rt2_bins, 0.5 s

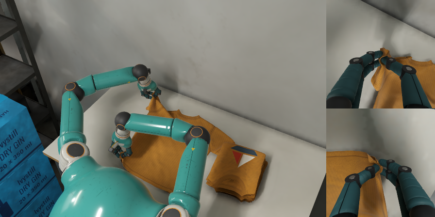R 307 224 67, -3 21 -98, -13 97 21, 0, tips 0 -10 145, 12 3 147, -12 1 146. L 652 317 103, 39 10 -92, 42 -90 8, 0, tips 0 9 145, 12 -3 146, -12 -4 146. Camera -362 -589 1327, 55 46 -70, 60 -80 -5

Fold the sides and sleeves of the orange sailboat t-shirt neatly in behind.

0 127 128 127 128 128 128 255 128 128 128 128 128 128 128 128 128 128 128 129 129 128 128 255 128 128 128 128 128 128 128 128 128
